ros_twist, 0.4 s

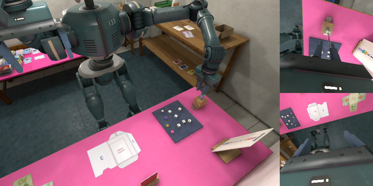R 416 -221 487, 0 0 -100, 0 -100 0, 110. L 486 352 150, 0 0 -100, 100 2 0, 24. Base. Camera 817 -159 702, -61 31 -73, 47 88 -3

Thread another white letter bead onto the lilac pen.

right_twist: {linear: {x: 0.000, y: 0.000, z: 0.000}, angular: {x: 0.00, y: 0.00, z: 0.00}}
right_gripper: {position: 0.110}
left_twist: {linear: {x: 0.024, y: -0.072, z: -0.020}, angular: {x: 0.01, y: 0.00, z: -0.02}}
left_gripper: {position: 0.024}
cmd_vel: {linear: {x: 0.000, y: 0.000}, angular: {z: 0.000}}
